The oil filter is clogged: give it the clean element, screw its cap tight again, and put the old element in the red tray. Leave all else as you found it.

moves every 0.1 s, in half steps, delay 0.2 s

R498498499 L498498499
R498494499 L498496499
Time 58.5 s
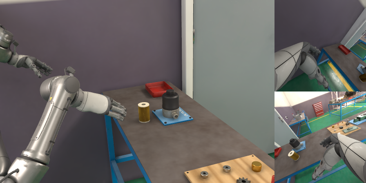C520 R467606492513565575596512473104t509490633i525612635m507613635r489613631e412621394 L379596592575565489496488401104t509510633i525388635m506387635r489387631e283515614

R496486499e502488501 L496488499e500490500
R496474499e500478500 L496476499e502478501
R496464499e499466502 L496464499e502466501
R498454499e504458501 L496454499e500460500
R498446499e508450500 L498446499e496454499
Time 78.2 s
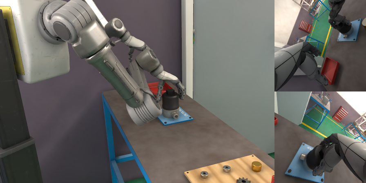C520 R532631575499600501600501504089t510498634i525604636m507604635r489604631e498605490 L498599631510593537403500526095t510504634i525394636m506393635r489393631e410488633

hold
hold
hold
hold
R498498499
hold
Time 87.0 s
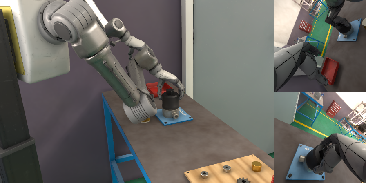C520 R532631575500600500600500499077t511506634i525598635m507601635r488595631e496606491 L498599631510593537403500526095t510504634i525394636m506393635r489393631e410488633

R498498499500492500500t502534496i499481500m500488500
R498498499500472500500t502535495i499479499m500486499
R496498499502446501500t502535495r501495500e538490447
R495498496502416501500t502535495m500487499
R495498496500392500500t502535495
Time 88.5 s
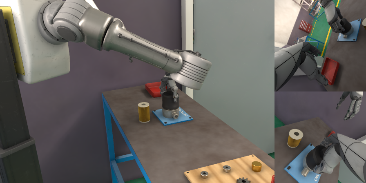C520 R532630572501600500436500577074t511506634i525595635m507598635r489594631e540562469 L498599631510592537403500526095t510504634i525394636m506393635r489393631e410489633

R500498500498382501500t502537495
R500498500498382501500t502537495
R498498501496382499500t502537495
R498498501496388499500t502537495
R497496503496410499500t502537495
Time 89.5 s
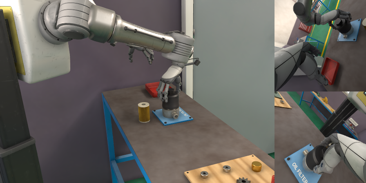C520 R534630572500600500423500436074t511505634i526594635m507598635r488593631e534556510 L498599631510593537403500526095t510504634i525394636m506393635r489393631e410488633

Rt502537495
R496496499500500500500t502537495
Rt502537495
Rt502538495
Rt502537495
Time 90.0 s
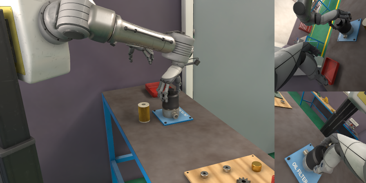C520 R534630572500600501423501436074t511506634i526594635m507598635r489593632e534556510 L498599631510593537403500526095t510504634i525394636m506393635r489393631e410488633

R496498499500500500500t502537495
Rt502537495
Rt502538495
Rt502537495
Rt502534496i498485500m500491500r500497500
R494498498499502498500t500515500i499493500m500496500r500498500
R492498500497504497500t500499500i500499500m500499500r501500500
R492498500496504499500i500501500m500501500r500501500
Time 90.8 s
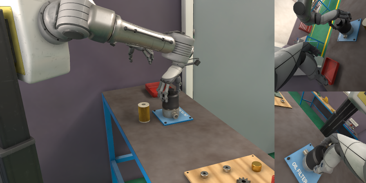C520 R534630572499600502423501437075t511506634i526595635m507598635r489593632e534556509 L498599631510593537403500526095t510504634i525394636m506393635r489393631e410488633

hold
R496498499498504499500t500501500i500502500m500502500r500502500
R496498499499508498500t500500501i500502500m500503500r500503500
R495498496501522498500t499496500i500505500m500506500r500507500
R495498496500542500500t499493500i499507500m499507500r500509500
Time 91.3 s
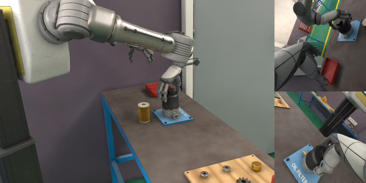C520 R533630572500600500420500440080t511502633i526597635m508600635r489595632e534557510 L498599631510593537403500526095t510504634i525394636m506393635r489393631e410488633

R495498494500570500500t499495500m499504500
R495498496500596500500t500499500m499501500e522514425
R495500496500612500500t500502500m500498500
R495498496502614501500
R492498498502614501500t500501500m500498500
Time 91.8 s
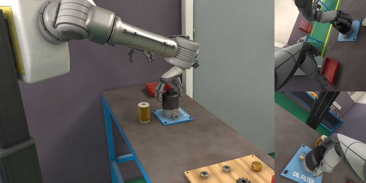C520 R532630572501600499400501505091t510497634i525604635m507606635r489604632e538560493 L498599631510593537403500526095t510504634i525394636m506393635r489393631e410488633

R492498500502616501500t500501500
R493498502502614499500
R494496505504610499500
R492498506504610499500
R492498506504612499500
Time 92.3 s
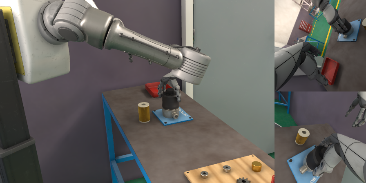C520 R531630572501600498446502584089t510498634i525604635m507604635r489604632e538566466 L498599631510593537403500526095t510504634i525394636m506393635r489393631e410488633

R493498508502614499500
R498498508503614497500
R500498508501616496500
R502498507499616496500
R503498505499616496500
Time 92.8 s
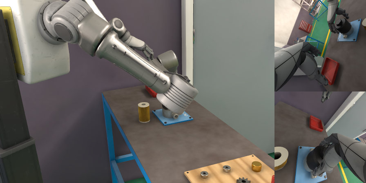C520 R531630574499600500553501585089t510499634i525604635m507604635r489604632e520591465 L498599631510593537403500526095t510504634i525394636m506393635r489393631e410489633

R501498502499616498500
R500500500499602498500
R500498500497578497500
R500498500497548497500e475502557
R498498499497522497500
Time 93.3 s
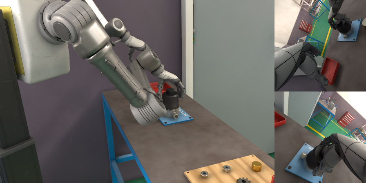C520 R532630575499600501600501508089t510499634i525604635m507604635r489604632e500605488 L498599631510593537403500526095t510504634i525394636m506393635r489393631e410489633

hold
hold
hold
Rt501504500i500496500m500496500r500497500
Rt501507500i500493500m500493500r500494500
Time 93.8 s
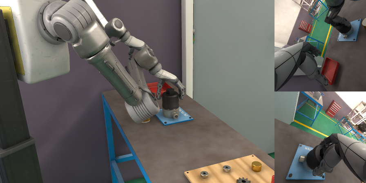C520 R532630575500600500600500498089t510499634i525604635m507604635r489604632e499605491 L498599631510593537403500526095t510504634i525394636m506393635r489393631e410489633

Rt502510500i500490500m500490500r500491500
Rt502510500i500490500m500501500r500490500
Rt500501500i500499500m500499500r500496500
Rt500514500i499493500m500496499r500499500
Rt501527498i499486500m500490499r500498500
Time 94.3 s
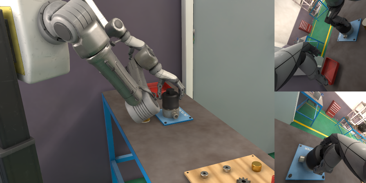C520 R532630575500600500600500498077t511505634i525597635m506600635r489596632e499604491 L498599631510593537403500526095t510504634i525394636m506393635r489393631e410489633

Rt502535496i499480500m500488500r500496500
R498496499500484500500t502534496m500489500
R496496499500462500500t502535495i498479499m500487499
R495498496502432501500t502535495
R495498496502404501500t502535495r500496500e567468407
R493496496500388500500t502536495r500496500
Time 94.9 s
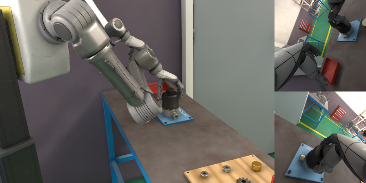C520 R532630575500600500597500525075t511507634i525596636m506599635r489595632e503604483 L498599631510593537403500526095t510504634i525394636m506393635r489393631e410489633

R493498494500382500500t502536495i499480499
R493498494501382502500t502536495
R495498494501384502500t502536495
R495498494501386502500t502536495r501496500
R495498494501388502500t502536494
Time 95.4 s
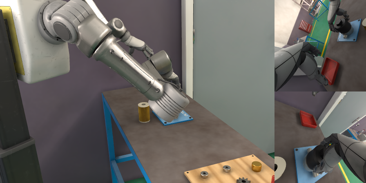C520 R531630574501600499526501597075t511506634i525596635m506599635r488595632e525585461 L498599630510592537403500526095t510504634i525394636m506393635r489393631e410489633

R497498495499390502500t502536494
R499498496499392502500t502537494i499481499e548418564
R499498496499394502500t502537495
R499496498498388501500t502537495
R501496498498384501500t502537495
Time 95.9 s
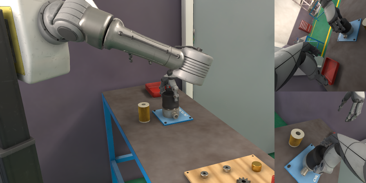C520 R532630572501600501432500574075t511506634i525595635m506598635r489594632e541561470 L498599631510592537403500526095t510504634i525394636m506393635r489393631e410489633

R500496500498382501500t502537495m500490500
R500496500496382499500t501537495
R499496502496382499500t501537495i498482499
R497496503496392499500t501537495
R495496503496414499500t501537495e470486587
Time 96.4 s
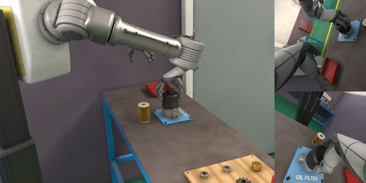C520 R533630572500600502403500477075t511505634i525595635m507598635r489594632e538557499 L499599631510592537403500526095t510504634i525394636m506393635r489393631e410488633

R496496501497440497500t502537495
R494496500499468498500t502537495m500490499
Rt502537495
Rt502537495
Rt502537495
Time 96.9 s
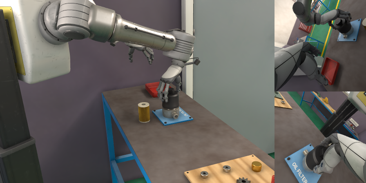C520 R534630572500600501423500436075t511505634i526595635m507598636r489594632e535555510 L498599631510593537403500526095t510504634i525394636m506393635r489393631e410488633

R496496499500500500500t502537495
Rt502537495
Rt502537495
Rt502537495
Rt501526498i498487500m500493500
R492496500499504498500t500508500i500496500m500498500r500499500
R492498500499506498500t500499500i500501500m500501500r500501500
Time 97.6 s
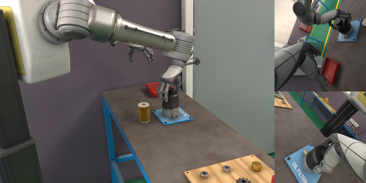C520 R534630572499600501423500436075t511505634i525595636m507598636r489594632e534555510 L498599631510593537403500526095t510504634i525394636m506393635r489393631e409488633

R492498500
R494496500498502499500i499501500m500501500r500502500
R496498499498504499500t500501500i500501500m500502500r500502500
R497498497499512498500t500499500i500504500m500504500r500504500
R495498496501530498500t499494500i500507500m500507500r500508500
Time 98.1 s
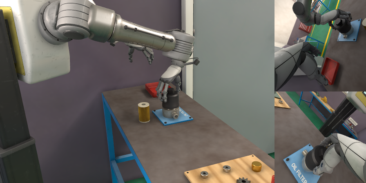C520 R533630573500600500421500439080t511502633i525596636m507600636r489596632e534555510 L498599631510593537403500526095t510504634i525394636m506393635r489393631e410488633

R495498494500552500500t499494500
R495498494500580500500t500497500m499502500e519510443
R495498496500602500500t500501500i499501500m499499500
R494498498502612501500m500498500
R494498498502614501500t500502500e517514390
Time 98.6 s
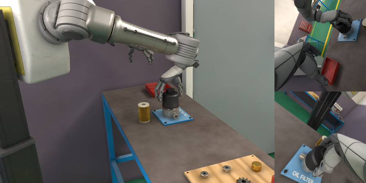C520 R532630572501600499400501491091t510497633i525603636m506605636r489604632e539557497 L498599631510593537403500526095t510504634i525394636m506393635r489393631e409488633

R492498498502614501500
R494498500502612501500
R493498502502610501500e493524410
R493498504502608499500e472558423
R492498506504610499500
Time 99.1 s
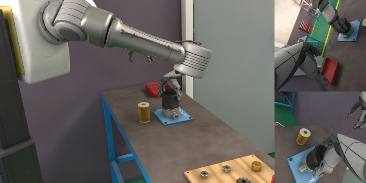C520 R531630572500600498441502581089t510499634i525604636m507604636r489604632e541561470 L498599631510593537403500526095t510504634i525394636m506393635r489393631e410488633

R492498506504612499500e433610464
R496496507503612497500
R498498508501614496500
R500498508501614496500
R502498507501614496500
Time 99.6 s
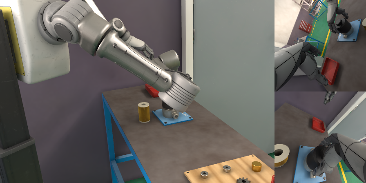C520 R531630574499600499547501588089t510499633i525604636m507604636r489604632e524587463 L498599631510592537403500526095t510504634i525394636m506393635r489393631e410489633

R503498503501614496500
R501498502499610498500e424550603
R499500502497590497500
R500498500497566497500
R499498498499538498500
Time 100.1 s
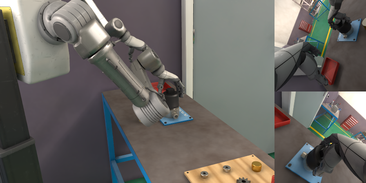C520 R532630575499600501598501522089t510499634i525604636m507604636r489604632e504603484 L498599631510593537403500526095t510504634i525394636m506393635r489393631e410489633

R499498498
hold
hold
hold
hold
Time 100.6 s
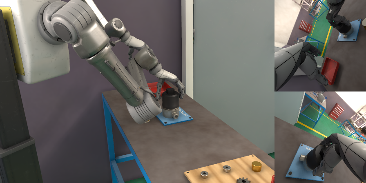C520 R532630575500600500600500506089t510499633i525604636m507604636r489604632e500604489 L498599631510593537403500526095t510504634i525394636m506393635r489393631e410489633

Rt501505501i500497500m500497500r500498500
Rt501508501i500494500m500494500r500494500
Rt502511500i500491500m500491500r500491500
Rt502510500i500490500m500501500r500490500
Rt500502500i500498500m500499500r500497500
Rt500516500i499492501m499495500
Rt501529498i499485500m499491499r500497500
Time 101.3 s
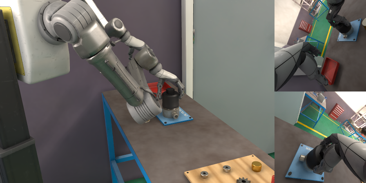C520 R532630575500600500600500506077t511506634i525598636m507601636r489597632e501604489 L498599631510593537403500526095t510504634i525394636m506393635r489393631e410489633

Rt502533496i499481500m500490499r500496500
R498496499500488500500t502533495i499480499m500488499
R496496499500466500500t502533495i499480499
R497496497500436500500t502533495r500495500e548480441
R495496496500408500500t501533495
R495496496500390500500t501534495e580446404
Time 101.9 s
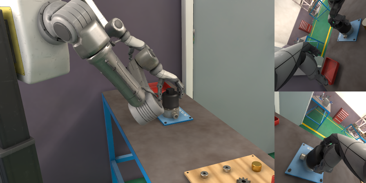C520 R532630575500600500595500530075t511507634i525596636m506600635r489596632e505603482 L498599631510593537403500526095t510504634i525394636m506393635r489393631e410489633

R493496496502384501500t501534495i498481499
R495496494501384502500t501534495
R495496494501384502500t501534495
R495496494501386502500t501535495
R497496495501388502500t501535495
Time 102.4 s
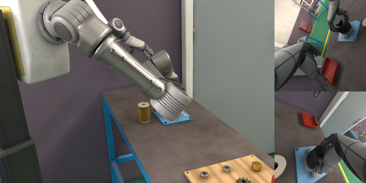C520 R531630574501600499523501597075t511506634i525595635m506599635r488595632e527584461 L498599630510592537403500526095t510504634i525394636m506393635r489393631e410489633

R499496496499390502500t501535495i499482499
R501496496498392501500t501535495m501491499e543422569
R501496498499390502500t501535495
R500494500499388504500t501535495
R500490500498384501500t501535496
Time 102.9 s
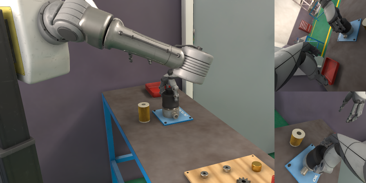C520 R532630572502600500430501572075t511506634i525595635m507599635r488595632e541560471 L498599631510592537403500526095t510504634i525394636m506393635r489393631e410489633

R499488502498384501500t501535496r501496500
R497488503498384501500t501536495
R497486503498382499500t501536495
R497486503498392499500t501535496
R495486503498414499500t501535496e475480585
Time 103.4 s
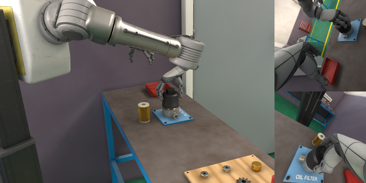C520 R533629572500600501403500474075t511506634i526595635m507599635r489595632e538557500 L499599631510593537403500526095t510504634i525394636m506393635r489393631e410488633

R493486502498440499500t501536495i497483499e485474560
R496494499498472499500t501536495e489484536
R500498500498492499500t501535495
Rt501535495
Rt501535495
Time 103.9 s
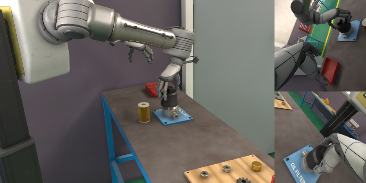C520 R533628572500600500424500434075t511506634i525595635m507599635r489595632e535553511 L498599631510592537403500526095t510504634i525394636m506393635r489393631e410488633

R496492499t501535495
R497480497t501535495
R497462497501504498500t501535496
R499438498500514500500t500535496e517462492
R499420498500524500500t500535495e525442486 L500500494
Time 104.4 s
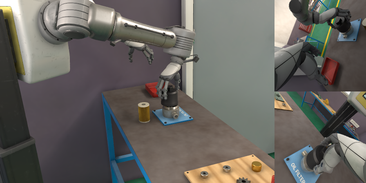C520 R533624572500600500424500435075t511506634i525595635m507599635r489595632e536551510 L498599631510593537403500526095t510504634i525394636m506393635r489393631e410488633

R500410494500530500500t500535495e526442474 L506504481500504500500
R503422476503532497500t500535495e530454448 L515508463500508500500
R514454444508530494500t500535495e534470412 L526516439500512500500
R525490415514528489500t500535495 L534520420501516498500
R529516400516524488500t500535495e522506367 L539524409501518498500
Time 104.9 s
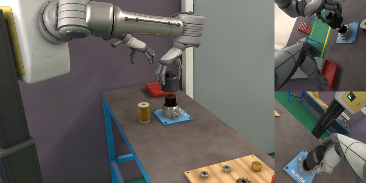C520 R534606567504600503410505456075t511506634i525595635m507599635r489595632e545538496 L502601624512593536405500531095t510504634i525394636m506393635r489393631e414490631

R530530398517522486500t500535495 L541526408500518500500
R528542402514522487500t500535495 L539526409500518500500
R526554410512520489500t500535495 L538526411500520500500
R524562417509518490500t500535495 L538524411501520498500e557534460
R522568425507518492500t500535495 L540526414501518498500
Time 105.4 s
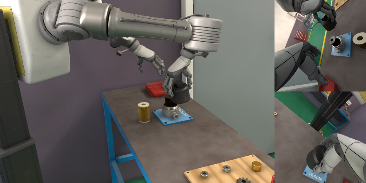C520 R543616542518597514405520478075t511506634i525595635m507599635r489595632e547539462 L513608599517592534412500547095t510504634i525394636m506393635r489393631e429498623

R521568429507518492500t500535495 L544528415500518500500
R516560438504514493500t500535495 L548530420498516499500
R510542457504510495500t500535495 L552530428499514498500
R505524474501506496500t500535495m501490500 L548528443501512498500
R499508489501502498500t500535495r501496499 L536520461500508500500
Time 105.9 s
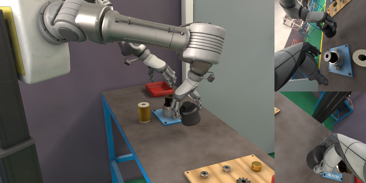C520 R549632525526595516404528493075t511506634i525595635m507599635r489595632e543542445 L526617577523592531420500560095t510504634i525394636m506393635r489393631e442508611

Rt500535495 L521510479
Rt499535495 L507502492499502498500
Rt499535495r501495500
Rt499535495
Rt499535495
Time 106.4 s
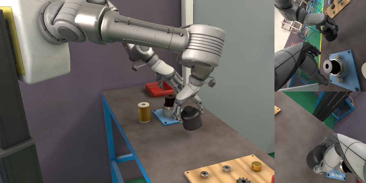C520 R549634524527595516404528493075t511507634i525596635m507599635r489595631e543542444 L532620572524592530422500563095t510504634i525394636m506393635r489393631e446513607

Rt499535495
Rt499535495
Rt499535495 L496498501
Rt499535495
Rt499535495
Rt499535495
Rt499535495
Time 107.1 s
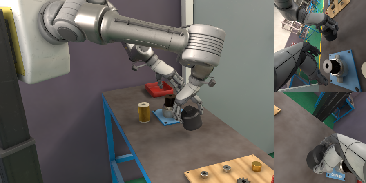C520 R549634524527595516404528493075t511506634i525596635m507599635r489595631e543542444 L532620572524592530422500563095t510504634i525394636m506393635r489393631e446513607

Rt499535495 L496498501m500501500r500501500
Rt499535495 L496510501t501497500i500503500m500505500r500505500
Rt499535495 L498528499t501494500i500507500m500508500r500508500
Rt499535495 L498546499t502491500i500509500m500510500r500510500
Rt499535495 L498556499t502490500i500510500m500510500r500510500
Rt499535495 L498550499t502490500i500510500m500510500r500511500
Rt499535495 L498536499t502490500i500510500m500511500r500511500
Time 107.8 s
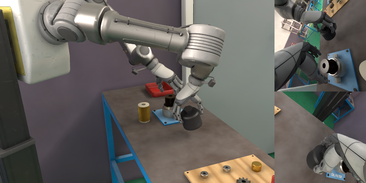C520 R549634524527595516404528493075t511506634i525596635m507599635r489595631e543542444 L532627572524592529422500563078t511496634i525402636m506403635r489403631e446522608

Rt499535495 L496518499t502490500i500510500m500511500r500511500
Rt499535495 L496506499t502491500i500510500m500511500r500510500
Rt499535495 L498498501502500501500t502491500i500506500m500505500r500505500
Rt499535495 Lt500503500i500506500m500500499r500504500
Rt499535495 L498498499500500500500t500493499i500506499m500504499r500505500
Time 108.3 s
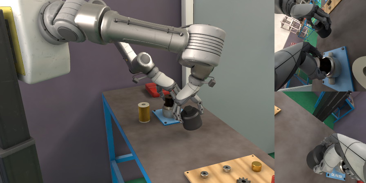C520 R549634524527595516404528493075t511507634i525596635m507599635r489595631e543542444 L532635572524592530422500563049t513484634i525418636m506418636r489420631e446528607

Rt499535495i497482499 Lt501479496i499513497m500508498
Rt499535495 Lt503466491i499518495m500511497
Rt499535495 L496496501t503466491
Rt499535495 L496488499t503465491i498520495m500513497r500505499
Rt499535495 L498478499t503466491
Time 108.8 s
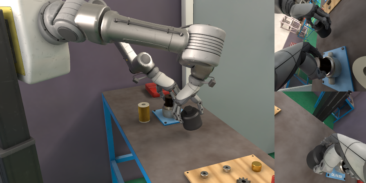C520 R549634524527595516404528493075t511506634i525596635m507599635r489595631e543542444 L532635572524592530422500563045t513481634i526421635m507419635r489424631e446528607

Rt499535495 L498456499t503466491r500506499e506458495
Rt499535495 L496436499t503465491
Rt499535495 L496424499t503465490
Rt499535495 L496414499t503465490
Rt499535495 L496412499t503465490
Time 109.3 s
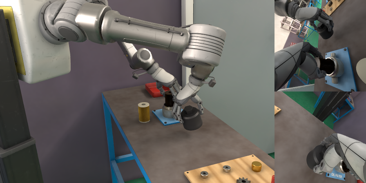C520 R550634524527595516404528493075t511506634i525596635m507599635r489595631e543542444 L532626572524592530422500563045t513482634i525422636m507419636r488426632e447517607

Rt499535495 L495418503t503465490
Rt499535495 L492440529500496500500t503465490
Rt499535495 L490466562500490500500t503465490
Rt499535495 L489494588499488502500t503465490r500505498
Rt499535495 L488512599499488502500t503465490
